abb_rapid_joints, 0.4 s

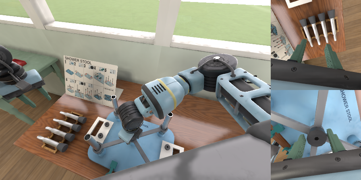R joints 107 19 -111 117 74 -73 -119, 348 -47 129, 1 -1 -100, 65 -76 2, 53. L joints 100 50 -67 97 -96 104 -106, 517 298 302, -1 -1 -100, -48 88 0, 45. Torso joints 442. Base. Camera 170 -19 653, 65 -16 -74, -24 -97 0
T_ROB_R: MoveAbsJ [107.1,19.3,-110.7,117.2,73.9,-73.3,-119.2], vmax, fine, tool0;
T_ROB_R: g_MoveTo 52.5;
T_ROB_L: MoveAbsJ [100.2,49.7,-67.2,96.7,-95.8,104.3,-106.5], vmax, fine, tool0;
T_ROB_L: g_MoveTo 45.0;
Set_torso [442.1];
Set_base [0.0,0.0,0.0];

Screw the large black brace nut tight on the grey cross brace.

T_ROB_R: MoveAbsJ [104.2,20.4,-107.1,117.4,72.9,-77.1,-78.0], vmax, fine, tool0;
T_ROB_R: g_MoveTo 33.0;
T_ROB_L: MoveAbsJ [100.6,49.8,-67.0,96.9,-95.6,104.6,-106.3], vmax, fine, tool0;
Set_torso [440.2];
Set_base [-0.1,0.1,0.0];
